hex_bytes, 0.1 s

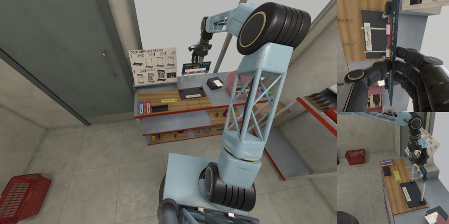R 236 520 850, -2 98 19, -15 -19 97, 0, tips 0 -12 175, 30 10 177, 0 10 177, -30 10 177. Base. Camera 844, 0 82 57, 100 0 0

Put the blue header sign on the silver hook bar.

800800800800800800FFF80080080080080E80180080080080080E801800800800
